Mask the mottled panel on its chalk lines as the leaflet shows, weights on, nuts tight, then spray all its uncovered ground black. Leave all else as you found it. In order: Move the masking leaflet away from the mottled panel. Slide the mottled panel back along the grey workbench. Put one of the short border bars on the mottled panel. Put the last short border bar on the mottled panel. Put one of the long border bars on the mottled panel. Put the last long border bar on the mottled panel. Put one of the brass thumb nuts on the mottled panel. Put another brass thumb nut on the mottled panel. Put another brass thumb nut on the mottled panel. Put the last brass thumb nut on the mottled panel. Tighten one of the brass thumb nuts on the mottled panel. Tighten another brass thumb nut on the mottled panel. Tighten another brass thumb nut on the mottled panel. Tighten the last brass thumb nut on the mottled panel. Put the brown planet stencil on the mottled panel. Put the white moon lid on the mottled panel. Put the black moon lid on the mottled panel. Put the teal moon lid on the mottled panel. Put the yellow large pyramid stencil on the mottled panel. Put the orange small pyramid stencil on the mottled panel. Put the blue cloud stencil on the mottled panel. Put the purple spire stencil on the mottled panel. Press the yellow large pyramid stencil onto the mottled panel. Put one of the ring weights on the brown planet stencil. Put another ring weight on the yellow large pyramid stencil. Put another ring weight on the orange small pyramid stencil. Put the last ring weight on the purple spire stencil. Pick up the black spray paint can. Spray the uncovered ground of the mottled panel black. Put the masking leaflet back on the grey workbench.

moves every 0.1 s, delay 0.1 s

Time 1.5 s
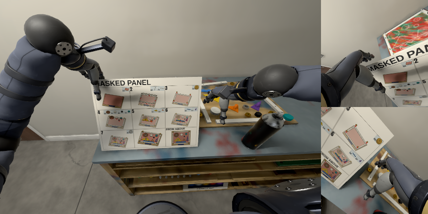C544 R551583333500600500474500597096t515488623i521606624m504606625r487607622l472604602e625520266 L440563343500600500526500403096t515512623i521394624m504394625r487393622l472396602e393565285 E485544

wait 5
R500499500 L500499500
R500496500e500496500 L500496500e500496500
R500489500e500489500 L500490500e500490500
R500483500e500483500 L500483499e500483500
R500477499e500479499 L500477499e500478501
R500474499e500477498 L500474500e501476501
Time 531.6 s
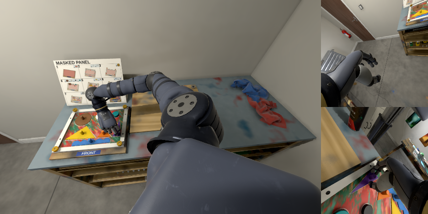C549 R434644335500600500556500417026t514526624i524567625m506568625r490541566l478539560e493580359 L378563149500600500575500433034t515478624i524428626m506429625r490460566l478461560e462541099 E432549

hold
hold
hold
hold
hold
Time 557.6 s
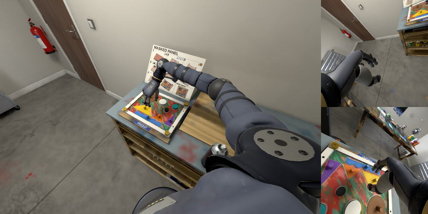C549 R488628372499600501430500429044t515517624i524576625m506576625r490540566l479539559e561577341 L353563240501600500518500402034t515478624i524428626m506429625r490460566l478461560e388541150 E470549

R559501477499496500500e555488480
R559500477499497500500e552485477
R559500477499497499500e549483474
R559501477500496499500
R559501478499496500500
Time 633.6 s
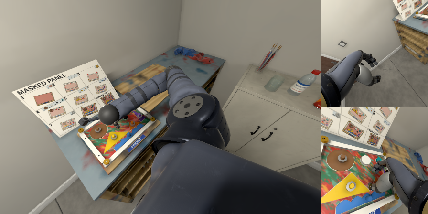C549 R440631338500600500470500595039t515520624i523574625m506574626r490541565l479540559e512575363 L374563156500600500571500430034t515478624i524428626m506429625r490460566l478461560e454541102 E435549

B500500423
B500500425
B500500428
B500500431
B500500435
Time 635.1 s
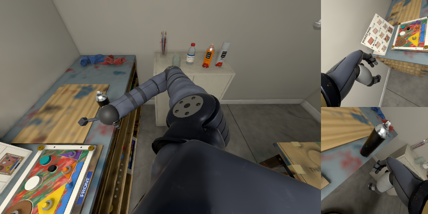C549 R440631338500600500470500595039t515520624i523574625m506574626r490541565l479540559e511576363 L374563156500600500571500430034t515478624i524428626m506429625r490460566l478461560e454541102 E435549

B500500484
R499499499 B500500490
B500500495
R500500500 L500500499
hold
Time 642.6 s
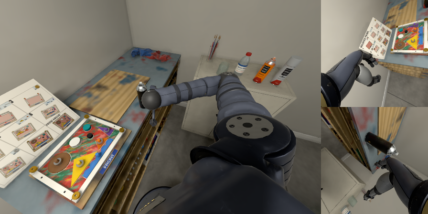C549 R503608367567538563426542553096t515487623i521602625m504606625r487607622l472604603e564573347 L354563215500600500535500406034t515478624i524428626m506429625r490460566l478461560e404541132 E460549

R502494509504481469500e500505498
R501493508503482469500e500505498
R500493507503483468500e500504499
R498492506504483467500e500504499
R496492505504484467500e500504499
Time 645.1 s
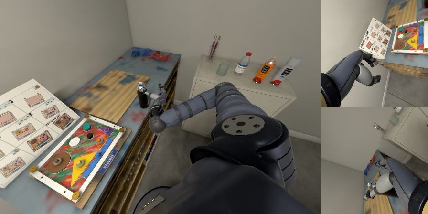C549 R485598371439491578577517562096t515487623i521602625m504606625r487607622l472604603e565582343 L354563215500600500535500406034t515478624i524428626m506429625r490460566l478461560e404541132 E460549

R498502498502499490500
R498502498502499492500
R499501499502500495500
R500500499501500497500
hold
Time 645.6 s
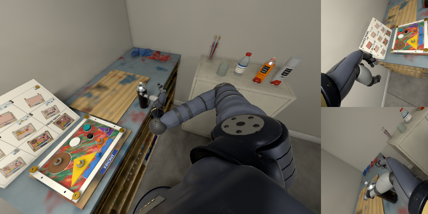C549 R484600370437499577577501563096t515487623i521602625m504606625r487607622l472604603e564583343 L354563215500600500535500406034t515478624i524428626m506429625r490460566l478461560e404541132 E460549

R500500500
R500500500500500500500
hold
hold
hold
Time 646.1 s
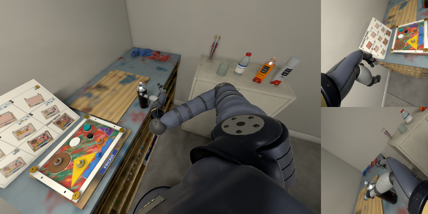C549 R484600370436500577577500564096t515487623i521602625m504606625r487607622l472604603e565583343 L354563215500600500535500406034t515478624i524428626m506429625r490460566l478461560e404541132 E460549

hold
hold
hold
hold
hold
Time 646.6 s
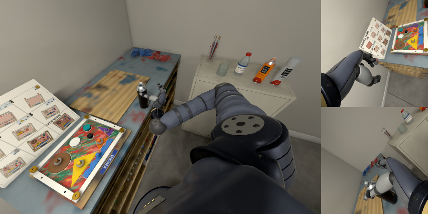C549 R484600369436500577577500564096t515487623i521602625m504606625r487607622l472604603e565583343 L354563215500600500535500406034t515478624i524428626m506429625r490460566l478461560e404541132 E460549

R509503509
R520506519
R531511528
R535516533
R526521525
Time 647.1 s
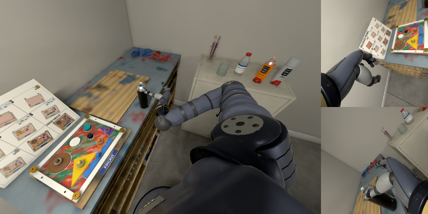C549 R492603377436500577577500564096t515487623i521602625m504606625r487607622l472604603e573578341 L354563215500600500535500406034t515478624i524428626m506429625r490460566l478461560e404541132 E460549

R510523510
R487523490
R469522475500500499500
R462519473
R465517480
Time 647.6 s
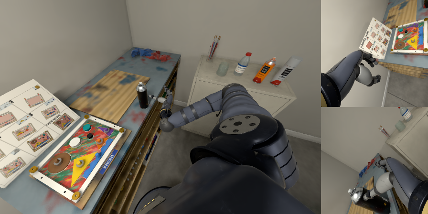C549 R492614378436500577577500564096t515487623i521602625m504606625r487607622l472604603e570583340 L354563215500600500535500406034t515478624i524428626m506429625r490460566l478461560e404541132 E460549

R473516494
R482514505
R491509506
hold
R500500500
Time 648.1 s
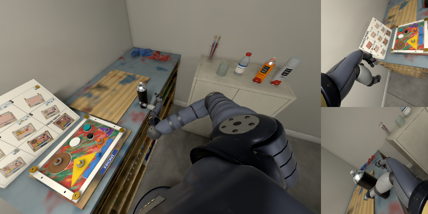C549 R479622375436500577577499564096t515487623i521602625m504606625r487607622l472604603e558593340 L354563215500600500535500406034t515478624i524428626m506429625r490460566l478461560e404541132 E460549

hold
hold
hold
hold
hold
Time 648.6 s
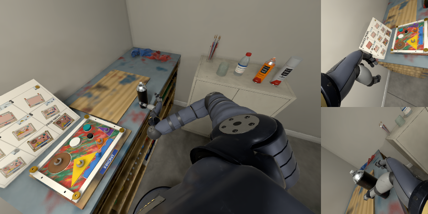C549 R479622375436500577577500564096t515487623i521602625m504606625r487607622l472604603e558593340 L354563215500600500535500406034t515478624i524428626m506429625r490460566l478461560e404541132 E460549

hold
hold
hold
hold
hold
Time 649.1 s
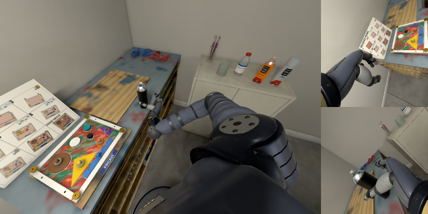C549 R479622375436500577577500564096t515487623i521602625m504606625r487607622l472604603e558593340 L354563215500600500535500406034t515478624i524428626m506429625r490460566l478461560e404541132 E460549

hold
hold
hold
hold
hold
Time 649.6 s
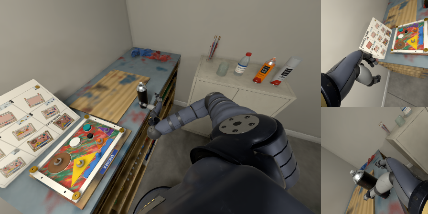C549 R479622375436500577577500564096t515487623i521602625m504606625r487607622l472604603e558593340 L354563215500600500535500406034t515478624i524428626m506429625r490460566l478461560e404541132 E460549

hold
hold
hold
hold
hold
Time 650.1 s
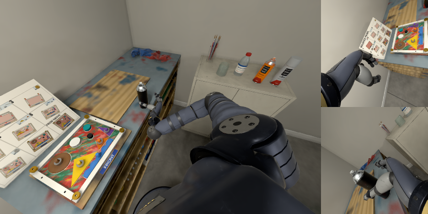C549 R479622375436500577577500564096t515487623i521602625m504606625r487607622l472604603e558593340 L354563215500600500535500406034t515478624i524428626m506429625r490460566l478461560e404541132 E460549

hold
hold
hold
hold
hold
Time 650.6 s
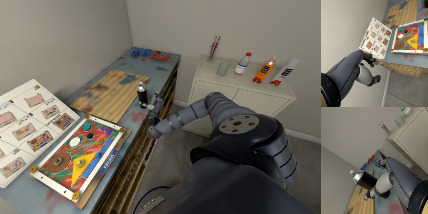C549 R479622375436500577577500564096t515487623i521602625m504606625r487607622l472604603e558593340 L354563215500600500535500406034t515478624i524428626m506429625r490460566l478461560e404541132 E460549

hold
hold
hold
hold
hold
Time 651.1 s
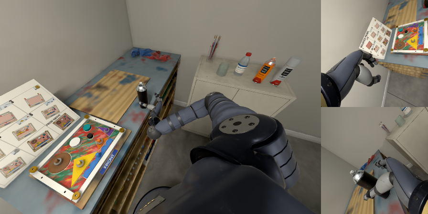C549 R479622375436500577577500564096t515487623i521602625m504606625r487607622l472604603e558593340 L354563215500600500535500406034t515478624i524428626m506429625r490460566l478461560e404541132 E460549

hold
hold
hold
hold
hold
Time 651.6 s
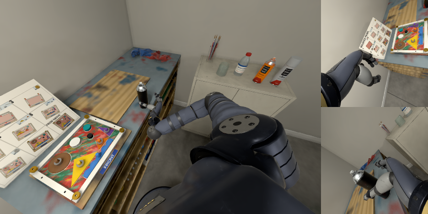C549 R479622375436500577577500564096t515487623i521602625m504606625r487607622l472604603e558593340 L354563215500600500535500406034t515478624i524428626m506429625r490460566l478461560e404541132 E460549

hold
hold
R493500510
R485499521499500500500
R480499528
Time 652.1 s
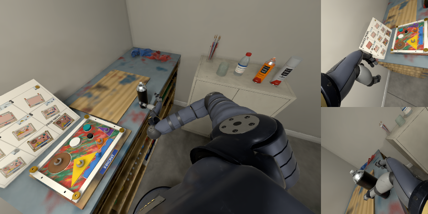C549 R478622377436500577577500564096t515487623i521602625m504606625r487607622l472604603e557593340 L354563215500600500535500406034t515478624i524428626m506429625r490460566l478461560e404541132 E460549

R477500529
R478500527
R481500523t500506501i500498500m500496500r500496500l500497502
R486500517m500495500r500495500
R491500512t500505501i500502499m500499500r500495500
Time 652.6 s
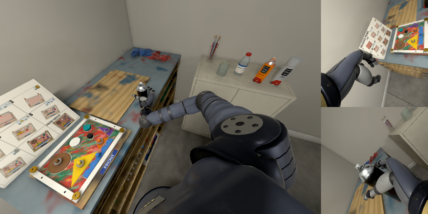C549 R466622391436500577577500564096t515489623i521601626m504605625r487606622l472603603e548593342 L354563215500600500535500406034t515478624i524428626m506429625r490460566l478461560e404541132 E460549

R495499507t500508502i500502500m500499501r500494500l500497502
Rt500500501i500504498m500498500r500499500l500499500
Ri500503498
Rt500502500i500500499m500497500r500497500l500499501
Rt500503500i500495500m500495500
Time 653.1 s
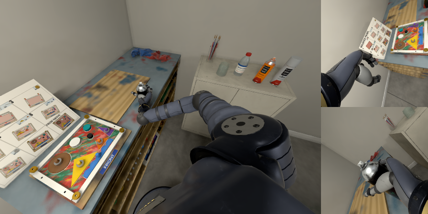C549 R464622395436501577577500564091t515494625i521600625m504601625r487600622l473597606e545593342 L354563215500600500535500406034t515478624i524428626m506429625r490460566l478461560e404541132 E460549

Ri500493500r500496500
Rt500502499i500494500m500495500r500496500l500501499
Rt500502499i500494500m500495500r500496500l500502499
Rt500503500i500494501m500495500r500496500l500503499
Rt500505500i500494500m500495500r500496500
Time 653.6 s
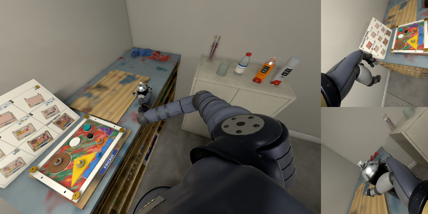C549 R464622395436501577577500564079t515499624i521592625m504594625r487594622l473598606e545593342 L354563215500600500535500406034t515478624i524428626m506429625r490460566l478461560e404541132 E460549

Rt500505500i500495500m500495500r500496500l500503498
Rt500504500i500496500m500495500r500496500
Rt500504500i500495500m500495500r500495500
Rt500504500i500495500m499495500r500495500
Rt500504500i500495500m499495500r500495500
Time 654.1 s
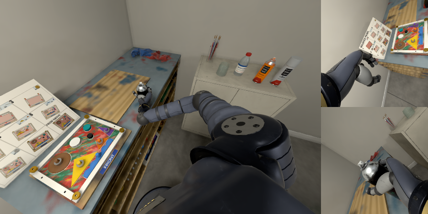C549 R464622395436501577577500564065t515505624i521584625m505586625r488588622l473599605e545593342 L354563215500600500535500406034t515478624i524428626m506429625r490460566l478461560e404541132 E460549

Rt500504500i500495500m500495500r500495500
Rt500504500i500495500m500495500r500495500
Rt500504500i501500500m500495500r500495500
Rt500504500i500502500m500495500r500495500
Rt500504500i500502500m500495500r500495500
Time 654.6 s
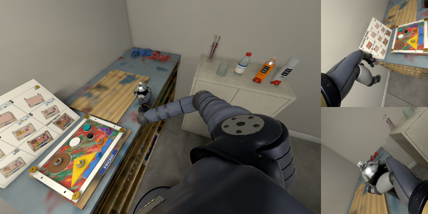C549 R464622395436501577577500564052t515511624i521578625m504578625r488580622l473599605e545593342 L354563215500600500535500406034t515478624i524428626m506429625r490460566l478461560e404541132 E460549

Rt500504500m500495500r500495500
Rt500504500m500495500r500499500
Rt500499500m500495500
Rt500505499i500496499m500498499r500498499l499498501
Rt501518497i500490499m500496498r500497499
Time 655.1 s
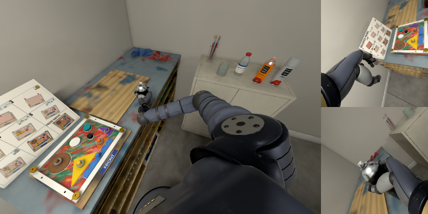C549 R464622395436501577577500564046t515515625i521580625m504572626r488576622l473599605e545593342 L354563215500600500535500406034t515478624i524428626m506429625r490460566l478461560e404541132 E460549

Rt502530493i500484498m500494497r500496499l499497501
Rt502530492i500485497m500492497r500495499l500498501
Rt502528493i500484497m501489497r500494499l500497501
hold
Rt501526494r500494499l500499500
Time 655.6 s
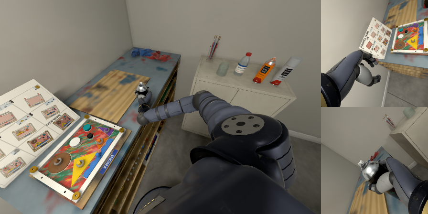C549 R464622395436501577577500564036t516522623i521575624m504570625r488575621l473595607e545593342 L354563215500600500535500406034t515478624i524428626m506429625r490460566l478461560e404541132 E460549

Ri499485498m500491497l500494502
hold
hold
hold
hold
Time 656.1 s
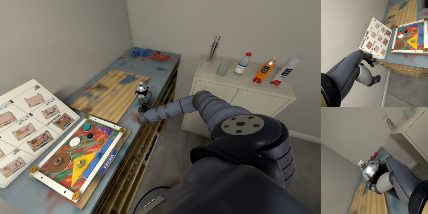C549 R464622395436500577577500564036t516521623i521575624m504569625r487574621l472591608e545593342 L354563215500600500535500406034t515478624i524428626m506429625r490460566l478461560e404541132 E460549

Rr501494499l501498501
hold
hold
Rt500527493m500492497l501501499
hold
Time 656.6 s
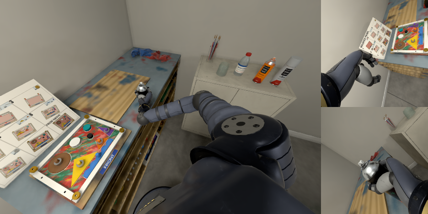C549 R464622395436501577577499564036t517521623i521575624m504569625r488574621l472593608e545593342 L354563215500600500535500406034t515478624i524428626m506429625r490460566l478461560e404541132 E460549

hold
hold
hold
Rt499526494l502499500
hold
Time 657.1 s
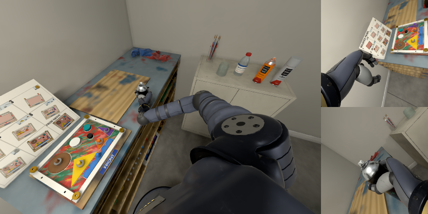C549 R464622395436501577577499564036t516521623i521575624m504569625r488574621l473595607e545593342 L354563215500600500535500406034t515478624i524428626m506429625r490460566l478461560e404541132 E460549

hold
hold
Rt499527493l501500500
Lt502499501i500498500
Rl501501499 Lt523488499i501486500m500490503r500501503
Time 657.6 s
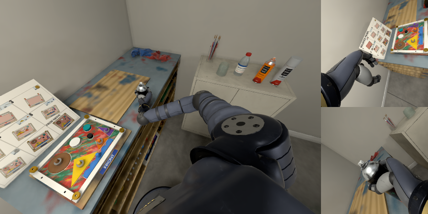C549 R464622395436501577577499564036t516521623i521575624m504569625r488574621l473595607e545593342 L354563215500600500535500406034t515478624i524428626m506429625r490460566l478461560e404541132 E460549

Lt545469489i503455492m500470504r499495528l501501509
Rt499526494l501502499 Lt549450472i502444482m499439492r494459553l494483537
Lt527440458i502448473m498437481r491413540l483443541
Lt496446459i500474482m498457479r492403502l480423518
R501500500 Lt487468475i500489490m499481486r499436479l484437491
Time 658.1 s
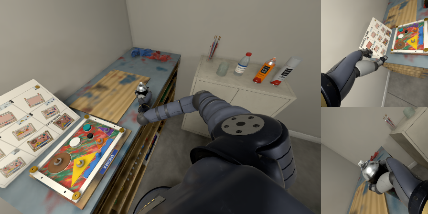C549 R464622395436501577577500564036t515521623i521575624m504569625r488574621l474597606e545593342 L354563215500600500535500406045t571430600i526370610m506370621r484421621l473444598e404541132 E460549

Rl500502499 Lt493487489i499499499l494473487
Lt498503503i495516514m499514509r501499499l500494495
Lt496519511i491549527m499557518r502538519l503515509
Lt484533513i492577523m500594493r505585507l511553510
Lt472543504i497574508m502582458r507591470l517574483
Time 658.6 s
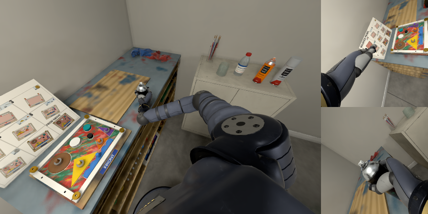C549 R464622395436500577577500564036t515521623i521575624m504569625r488574621l473598605e545593342 L354563215500600500535500406014t558404581i521378616m504373621r483368609l460387594e404541132 E460549

Lt469539494i500545498m504545454r506559448l514557462
Lt480526494r503519463l511524463
Lt491511496i500505499m500502493
Lt497503498i500502499m500500495r500500494l501501494
Lt498502499i500502499m500500496l500500496
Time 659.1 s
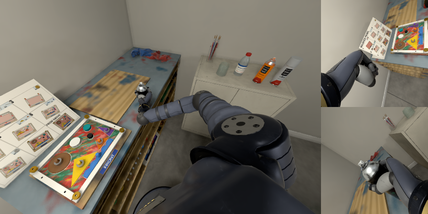C549 R464622395436500577577500564036t515521623i521575624m504569625r488574621l473598605e545593342 L354563215500600500535500406000t524454582i517450625m506457578r490460571l478462564e404541132 E460549

Lt497502499
Rt501525494l499502499 Li500501500l500499498
hold
Li500501500
hold
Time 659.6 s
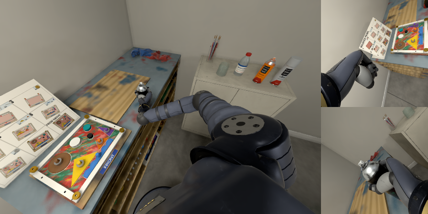C549 R464622395436501577577500564036t515521623i521575624m504569625r488574621l473599605e545593342 L354563215500600500535500406000t521456581i517451625m506457575r490460566l478461560e404541132 E460549

hold
hold
R500492500
R500481499
R500465499499500502500
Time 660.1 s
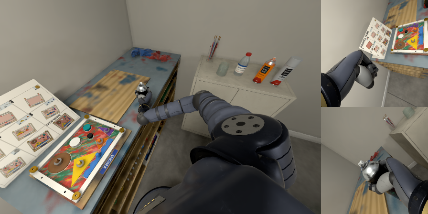C549 R464621395436501577577500564035t514521623i520575624m504569625r488574621l473599605e546593342 L354563215500600500535500406000t521456581i517452625m506457575r490460566l478461560e404541132 E460549

R500458497497500504500
R501466495495499506500
R500480493493499509500
R500490492493499511500
R501496492494499512500
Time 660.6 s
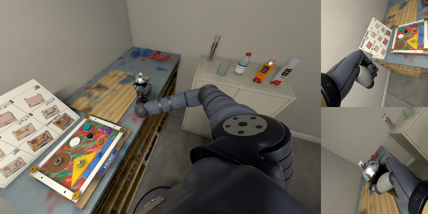C549 R464605393436501577576512564035t514521623i520575624m504569625r488574621l473599605e550587345 L354563215500600500535500406000t521456581i517452625m506457575r490460566l478461560e404541132 E460549

R501499492494500512500e503500500
R501500492494500512500
R501500492495500512500
R501501493495500512500
R500502493494500511500
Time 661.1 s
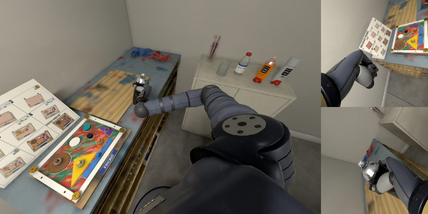C549 R465604388436494576570536561035t514521623i520575624m504569625r488574621l473599605e552587344 L354563215500600500535500406000t521456581i517452625m506457575r490460566l478461560e404541132 E460549

R500501493494501511500
R500501493494501511500t503525495i500486498r500494499l499502499
R500501494494501511500
R500501494495501510500
R499501494494501510500
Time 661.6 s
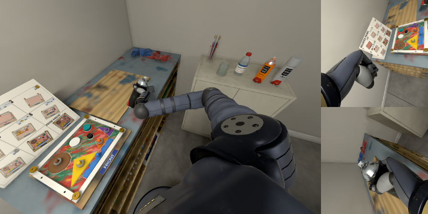C549 R465605385439489578561557555036t514521623i521575624m504569625r488574622l472600605e553590343 L354563215500600500535500406000t521456581i517452625m506457575r490460566l478461560e404541132 E460549

R499501495494501511500
R500501495495501511500
R500501495495501510500
R499501495495501510500
R499501495495501511500
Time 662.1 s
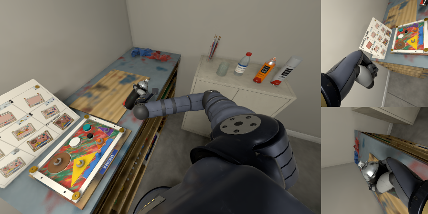C549 R465606382443486581549573548035t514522623i521575624m504569625r488574622l472600604e554592341 L354563215500600500535500406000t521456581i517452625m506457575r490460566l478461560e404541132 E460549

R499502495494502511500
R499501495494502510500
R499501495494502509500
R498501495494502509500
R498502495494502510500t504524495i500485498m501491497l501502499
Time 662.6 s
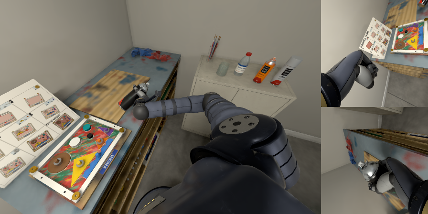C549 R464607380448484584536585538035t514522623i521575624m504569625r488574622l472601604e554594340 L354563215500600500535500406000t521456581i517452625m506457575r490460566l478461560e404541132 E460549

R499502496495502510500
R499501496495502510500
R498501496494502510500l500502499
R498501496494502510500
R498501496494502510500
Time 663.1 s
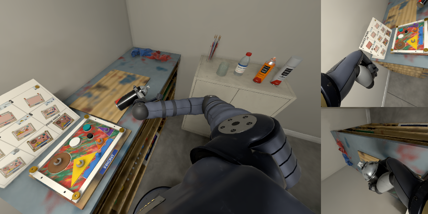C549 R463608378455484588520594528035t515522623i521575625m504568625r488574621l473603603e553597338 L354563215500600500535500406000t521456581i517452625m506457575r490460566l478461560e404541132 E460549

R498501496495502510500
R498502496495503510500
R498502496494503510500
R498501496494503510500
R498502495494503510500
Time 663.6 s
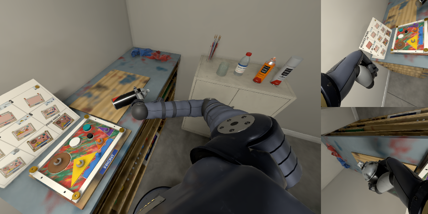C549 R462609376462485591503598517035t515522623i521575625m504568625r488574621l472604603e553599337 L354563215500600500535500406000t521456581i517452625m506457575r490460566l478461560e404541132 E460549

R497502496494503510500
R497501496494503509500
R497501496494503510500
R496502496493503510500
R496502496493503510500
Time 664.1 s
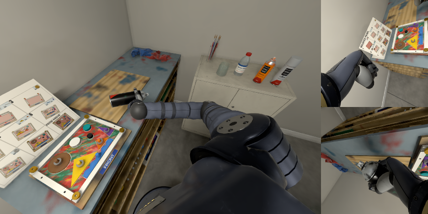C549 R461611374470489595486599507035t515522623i521575625m504568625r488574621l472604603e552602334 L354563215500600500535500406000t521456581i517452625m506457575r490460566l478461560e404541132 E460549

R497501496494503510500
R497501496494503511500
R496501496493503511500m500492496l501499501
R495502496493503511500
R495501496494503510500
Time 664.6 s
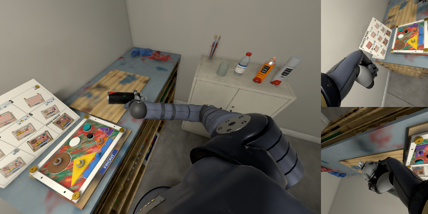C549 R459612372477496597467594496035t515522623i521575625m504568625r488574621l473603603e551605332 L354563215500600500535500406000t521456581i517452625m506457575r490460566l478461560e404541132 E460549

R498501497496502506500
hold
hold
R500499500
hold
